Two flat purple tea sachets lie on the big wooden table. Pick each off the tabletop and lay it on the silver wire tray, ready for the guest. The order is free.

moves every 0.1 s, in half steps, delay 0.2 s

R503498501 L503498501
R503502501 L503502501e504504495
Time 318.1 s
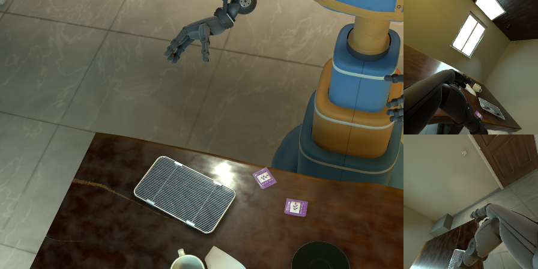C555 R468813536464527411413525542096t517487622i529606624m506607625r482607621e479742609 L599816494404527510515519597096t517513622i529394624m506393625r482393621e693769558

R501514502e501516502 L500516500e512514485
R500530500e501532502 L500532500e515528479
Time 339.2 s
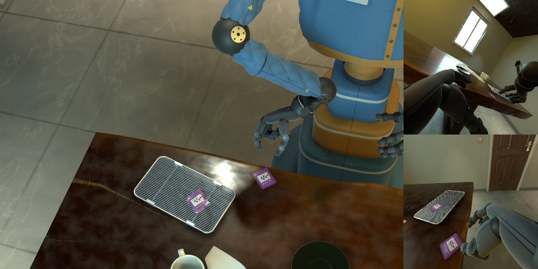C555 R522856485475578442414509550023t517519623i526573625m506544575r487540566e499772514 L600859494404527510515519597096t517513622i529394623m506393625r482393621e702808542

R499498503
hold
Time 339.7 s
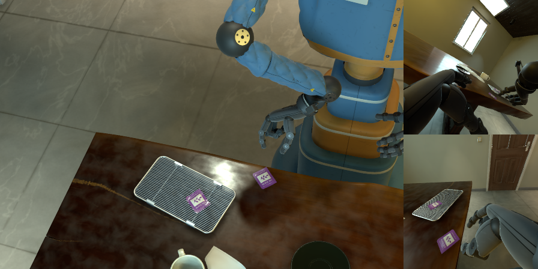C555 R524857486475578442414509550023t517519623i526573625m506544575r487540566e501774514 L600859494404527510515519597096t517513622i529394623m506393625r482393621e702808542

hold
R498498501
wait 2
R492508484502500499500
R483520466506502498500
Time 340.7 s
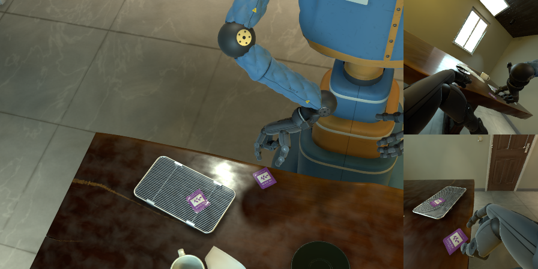C555 R520863477475581447415508552023t517519623i526573625m506544575r487540566e503775513 L599859494404527510515519597096t517513622i529394623m506393625r482393621e702808542

R489518483
R495512492502500499500
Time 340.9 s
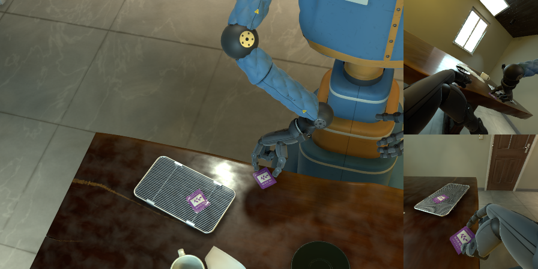C555 R518867473476582449416508553023t517519623i526573625m506544575r487540566e504776513 L599859494404527510515519597096t517513622i529394623m506393625r482393621e702808542

hold
R500502500
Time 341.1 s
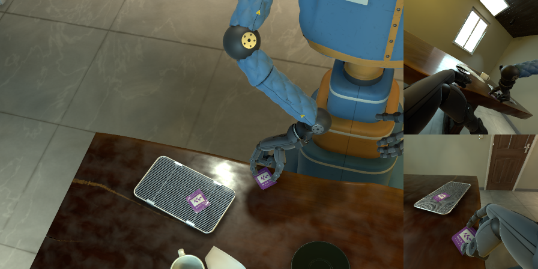C555 R517868471476583450416508554023t517519623i526573625m506544575r487540566e506777513 L599859494404527510515519597096t517513622i529394623m506393625r482393621e702808542

hold
hold
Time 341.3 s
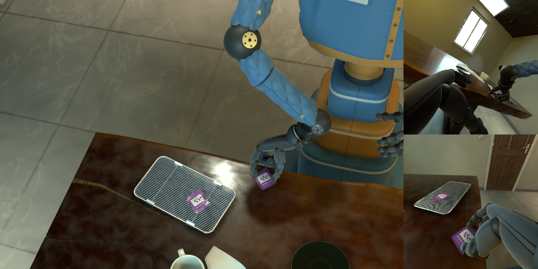C555 R517869471476583450416508554023t517520623i526573625m506544575r487540566e506777513 L600859494404527510515519597096t517513622i529394623m506393625r482393621e702808542

R500502500499500498500t500503500i500498500
R498500501t500505500i500496500
R498498501498500497500
Rt500504500i500496500
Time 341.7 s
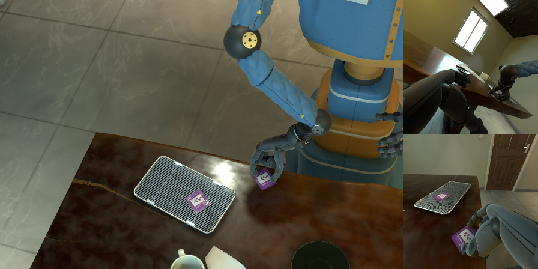C555 R517869471476583450416508554022t517520623i526573625m506544575r487540566e506777513 L600859494404527510515519597096t517513622i529394623m506393625r482393621e702808542

R500498500498500497500t500504500i500496500
R501498502500500496500i500496500
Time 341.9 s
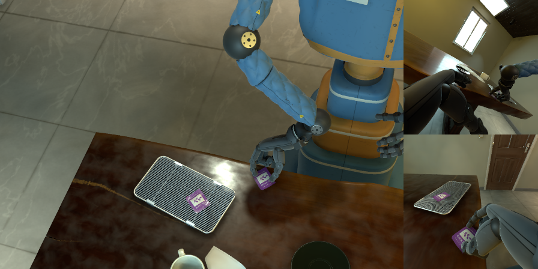C555 R516868471476583449416509554018t517523623i526572625m506544575r487540566e505777513 L599859494404527510515519597096t517513622i529394623m506393625r482393621e702808542

R501500502498498494500t500503500i500495500
R501500502497498495500t500503500i500495500
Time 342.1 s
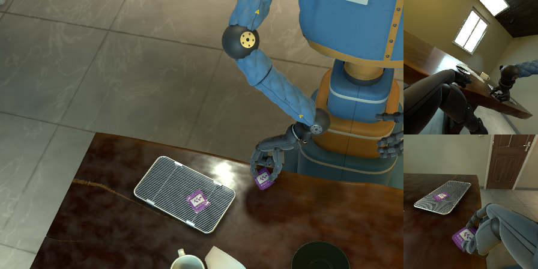C555 R516868471477583449416510554016t517525623i526570625m506544575r487540566e505777513 L599859494404527510515519597096t517513622i529394623m506393625r482393621e702808542

R501500502497500495500t499503500i499495500
R501500502497500492500t499503500i499494500
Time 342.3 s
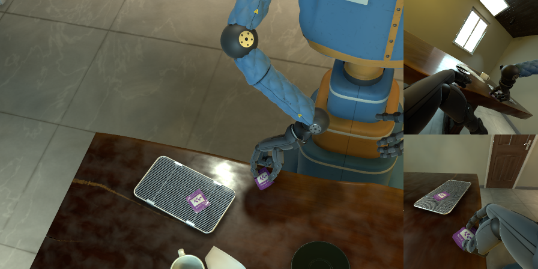C555 R516868471479583449416512554013t517527623i526569625m506544575r487540566e504776513 L599859494404527510515519597096t517513622i529394623m506393625r482393621e702808542

R501500502497500492500t500504500i500494500
Rt500504500i499493499
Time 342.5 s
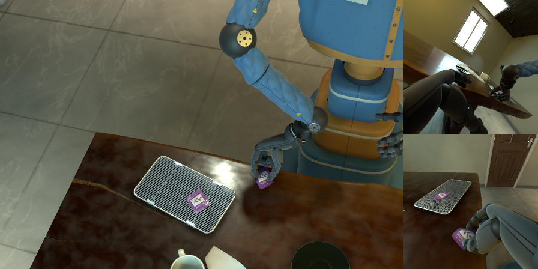C555 R516868471480583448417513553011t517529624i525567625m506544575r487540566e503776514 L599859494404527510515519597096t517513622i529394623m506393625r482393621e702808542

R502502503498500497500t500504500i499492499
Rt500504500i499493499
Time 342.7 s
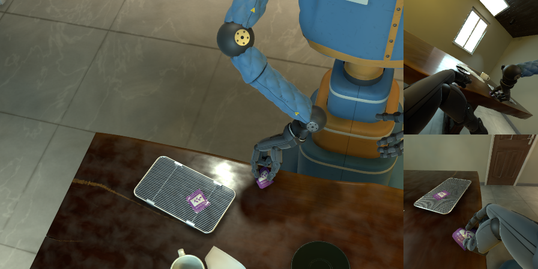C555 R516868470482583447417516553008t517530624i525565626m506544575r487540566e502775514 L599859494404527510515519597096t517513622i529394623m506393625r482393621e702808542

Rt500501499i500498499
Rt501506498i500494498m500500499r500500499
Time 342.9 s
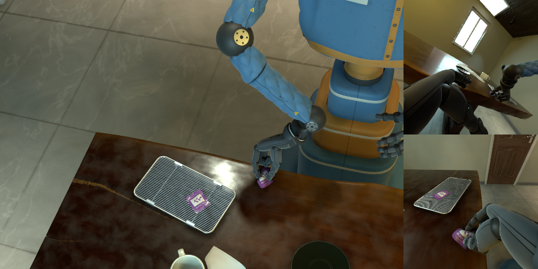C555 R516868470482583446417517553003t517533624i525561625m506544575r487540566e501775514 L599859494404527510515519597096t517513622i529394623m506393625r482393621e702808542

Rt500509497i499491497m500500497r500500497
Rt500510497i499490497
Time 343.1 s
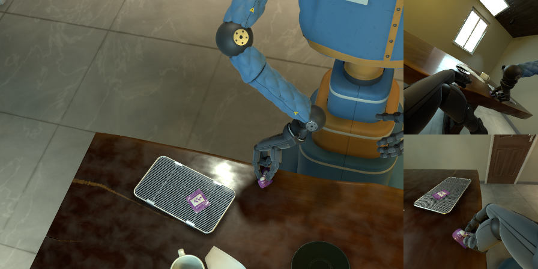C555 R516868470483583446417517553000t517534624i524558625m506544575r487540566e501775514 L599859494404527510515519597096t517513622i529394623m506393625r482393621e702808542

Rt500508498m500500497r500500497
Rm500500497r500500497
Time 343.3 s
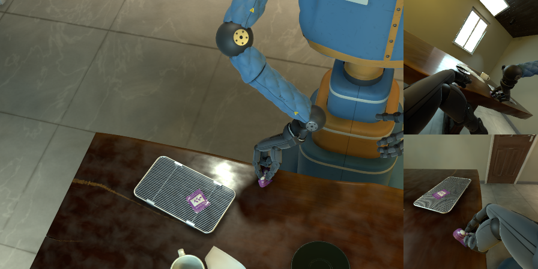C555 R517868470483583446417518553000t518537622i524554623m506544574r487540565e501776514 L600859494404527510515519597096t517513622i529394623m506393625r482393621e702808542

Rm500500497
Rm500500497r500500497
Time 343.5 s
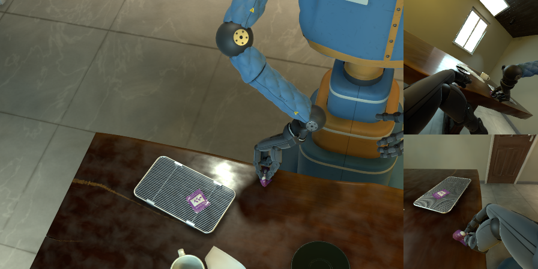C555 R517868470483583446417518553000t517538622i524553623m506544572r487540563e501776514 L600859494404527510515519597096t517513622i529394623m506393625r482393621e702808542

Rm500500497
Rm500500497r500501497
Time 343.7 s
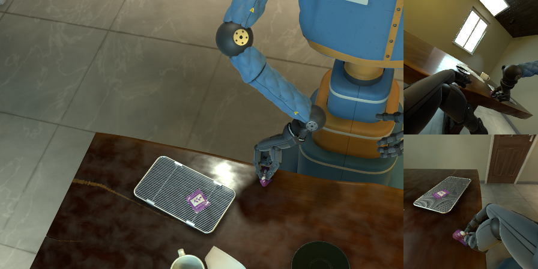C555 R517868470483583446417518553000t517538622i524554624m506544570r487540561e501776514 L600859494404527510515519597096t517513622i529394623m506393625r482393621e702808542

Rm500500497
Rm500500497r500501498
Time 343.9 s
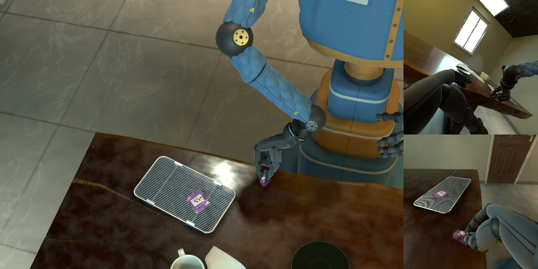C555 R517868471483583446417518553000t517538622i524554624m506544568r487540560e501776514 L600859494404527510515519597096t517513622i529394623m506393625r482393621e702808542

Rr500501498
Rm500501498
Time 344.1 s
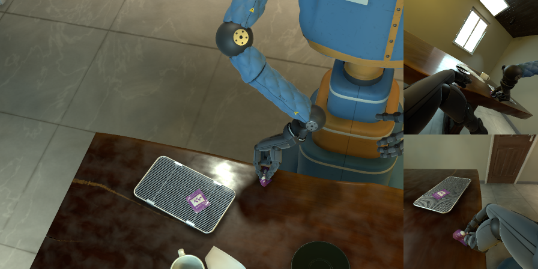C555 R517868471483583446417518553000t517538622i524554624m506544566r487541558e501776514 L600859494404527510515519597096t517513622i529394623m506393625r482393621e702808542

Rr500501499
hold
hold
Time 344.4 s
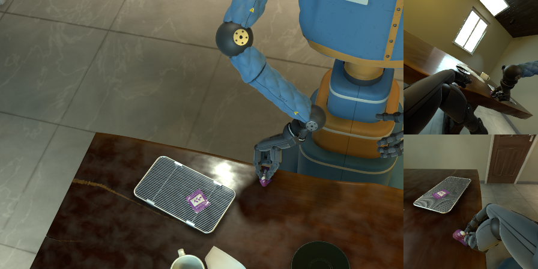C555 R517868471483583446417518553000t517538622i524554624m506545563r486542556e501776514 L600859494404527510515519597096t517513622i529394623m506393625r482393621e702808542

hold
hold
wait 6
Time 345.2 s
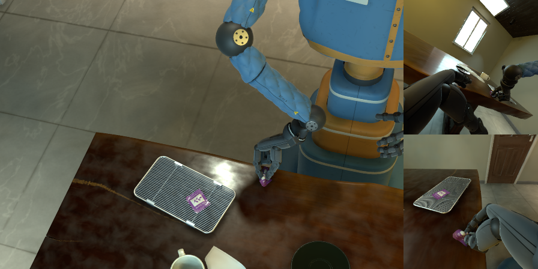C555 R517868471483583446417518553000t517538623i524554624m506545563r486543556e501776514 L600859494404527510515519597096t517513622i529394623m506393625r482393621e702808542

R494476502498500501500
R487452501495500503500t501506498i500495498
R483428499488500507500t501504499i500496499
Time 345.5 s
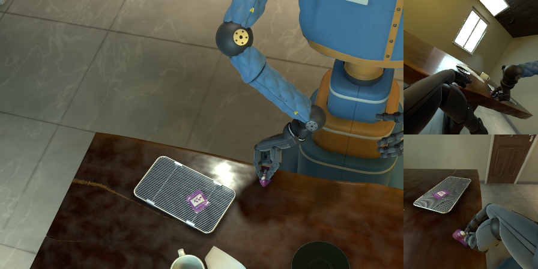C555 R516868471483583446417518553000t517538622i524554624m506545563r486543556e501776514 L600859494404527510515519597096t517513622i529394623m506393625r482393621e702808542

R481418500483502511500i500497499
R486444500488502507500t501503499m500500501r500500501
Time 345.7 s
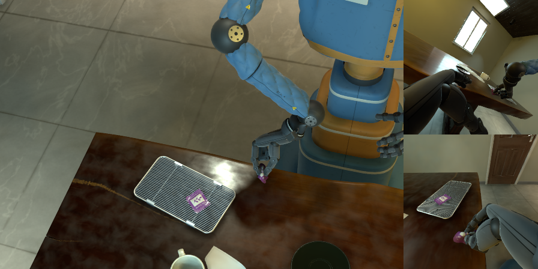C555 R515861471482581444417518553000t516538622i524554624m506545563r486543556e498772514 L599859494404527510515519597096t517513622i529394623m506393625r482393621e702808542

R496480500
Rm500499502r500500502
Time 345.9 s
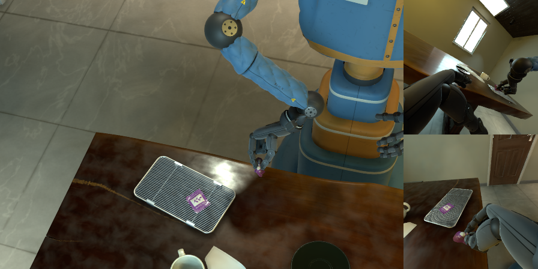C555 R513853470478576439417518552000t517538623i524554624m506545563r486543556e495768515 L599859494404527510515519597096t517513622i529394623m506393625r482393621e702808542

Ri500498499
Rr500499501
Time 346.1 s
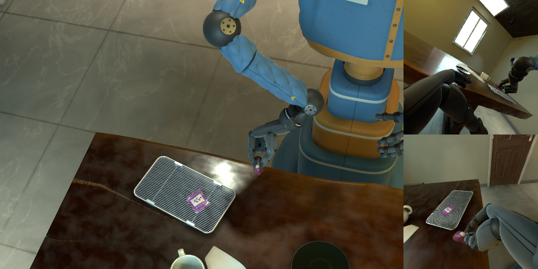C555 R512852470478576439417518552000t517538623i524554624m506545564r486543557e494767515 L599859494404527510515519597096t517513622i529394623m506393625r482393621e702808542

Rm500500501r500499501
Rt501503500
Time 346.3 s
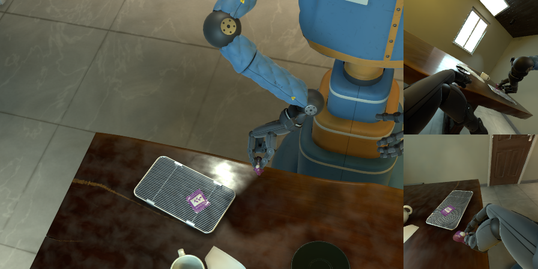C555 R512852470478576439417518552000t517538622i524554624m506544565r486543558e494767514 L599859494404527510515519597096t517513622i529394623m506393625r482393621e702808542

hold
Rm500500501
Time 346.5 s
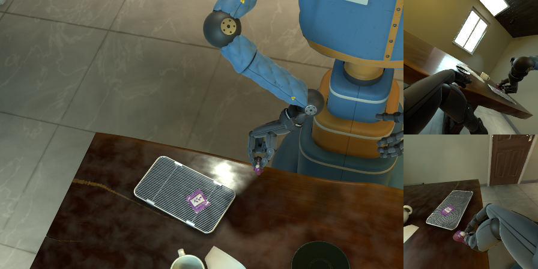C555 R512852470478576439417518552000t517538622i524554624m506544566r487542559e494767514 L599859494404527510515519597096t517513622i529394623m506393625r482393621e702808542

hold
hold
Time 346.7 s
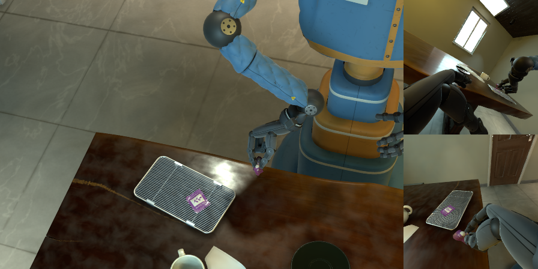C555 R512852470478576439417518552000t517538623i524554624m506544566r487542559e494767514 L599859494404527510515519597096t517513622i529394623m506393625r482393621e702808542

hold
R469494500498502501500
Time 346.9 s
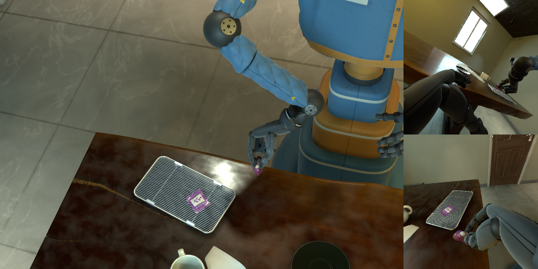C555 R512852470478576439417518552000t517538623i524555624m506544567r487542559e494767514 L599859494404527510515519597096t517513622i529394623m506393625r482393621e702808542

R435488498497504502500
R412488499497506502500
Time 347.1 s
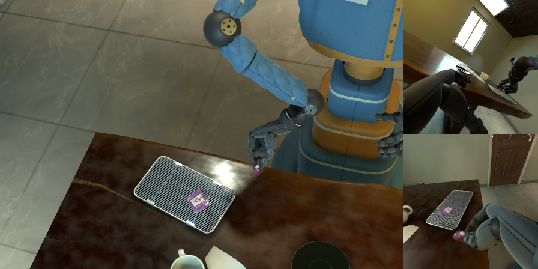C555 R512852470478576439417518552000t517538623i524555624m506544567r487542559e494767514 L600859494404527510515519597096t517513622i529394623m506393625r482393621e702808542

R402490498498508501500
R396490497497508502500
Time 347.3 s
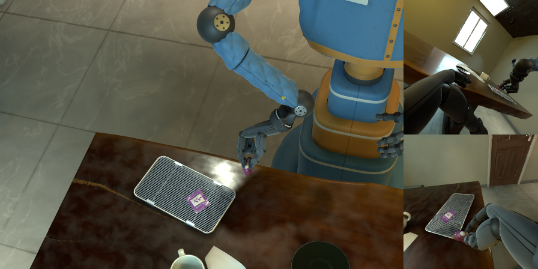C555 R503851470476575438417517554000t517538623i524555624m506544567r487542559e490765517 L600859494404527510515519597096t517513622i529394623m506393625r482393621e702808542

R397494499497508502500
R397502499497508502500
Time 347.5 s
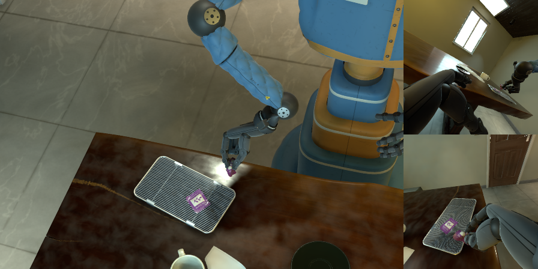C555 R491850469473574439419517556000t517538623i524555624m506544567r487542559e485762520 L599859494404527510515519597096t517513622i529394623m506393625r482393621e702808542

R399508498497508502500
R402518498497508502500
